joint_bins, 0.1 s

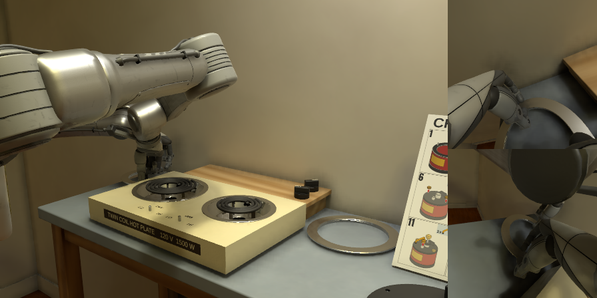R joints 97 11 -98 67 -94 36 -137, 588 247 28, -11 7 -99, 74 67 -3, 5, tips 17 36 123, 19 66 124, 7 47 74, -11 45 66. L joints 44 57 -48 104 39 -75 75, 709 318 27, 1 -12 -99, -94 -33 3, 5, tips 17 -35 122, 18 -66 123, 7 -47 73, -11 -45 65. Torso joints 635. Base. Camera -81 -773 412, 67 70 -23, 72 -70 -2

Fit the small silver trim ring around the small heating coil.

133 129 126 130 134 128 127 0 128 128 128 128 128 128 128 128 128 128 128 128 130 130 130 130 131 125 127 0 128 128 128 128 128 128 128 128 128 128 128 128 127 128 128 128
